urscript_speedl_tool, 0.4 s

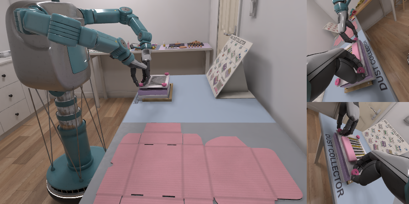R -86 327 1032, 0 100 0, 86 0 51, 17, tips 14 31 124, 24 64 125, 6 63 124. L -60 328 1229, 0 100 0, -15 0 99, 18, tips 16 -29 124, 24 -63 125, 6 -62 125. Base. Camera 418, -2 39 92, 100 6 0

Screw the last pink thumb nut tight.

speedl(in_tool([0.001, 0.000, 0.000, -0.01, -0.01, 1.53]), a=5) # right
rq_move(250) # right
set_thumb([0.000, -0.002, 0.000]) # right
set_index([0.000, 0.000, 0.000]) # right
set_middle([0.000, 0.000, 0.000]) # right
speedl(in_tool([0.000, 0.000, 0.000, 0.00, 0.00, 1.48]), a=5) # left
rq_move(246) # left
set_thumb([0.000, -0.008, 0.000]) # left
set_index([-0.001, 0.003, 0.000]) # left
set_middle([0.000, 0.002, -0.001]) # left
set_base([0.000, 0.000, 0.000])
